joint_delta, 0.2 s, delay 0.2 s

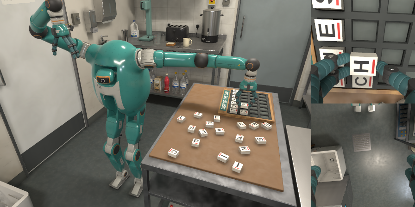R joints 125 43 -59 83 120 -115 -11, 370 -40 387, 0 0 -100, 0 100 0, 126, tips 0 -75 146, 12 74 147, -12 74 147. L joints -50 70 67 48 -100 97 23, -68 827 66, 1 -1 -100, -8 100 -1, 36, tips 0 27 146, 12 -26 146, -12 -26 147. Torso joints 483. Base. Camera 1171 858 679, -79 -39 -47, -43 90 -2

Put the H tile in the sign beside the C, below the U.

L514491480503497486501485t500494499i500504499m500505499 B500500500
